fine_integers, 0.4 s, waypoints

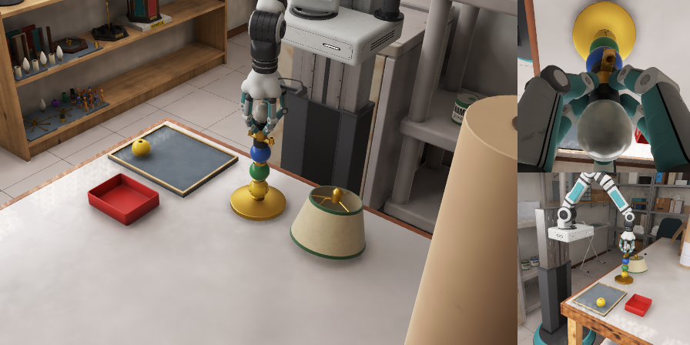R 511 153 247, 0 0 -100, 70 -71 0, 27, tips 0 -21 147, 20 -7 148, 13 18 148, -13 18 147, -20 -6 148. Base. Camera 1581 910 1005, -67 -48 -57, -60 80 4
51100,15334,24680,29031,11965,-33,2727,0,-2087,14740,2040,-681,14808,1271,1814,14781,-1301,1759,14731,-1983,-614,14779,0,0,0

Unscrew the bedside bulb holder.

51108,15240,24622,27595,14969,-61,845,0,173,13318,-976,345,12609,-573,-857,12620,465,-724,12672,875,281,12689,4,1,0
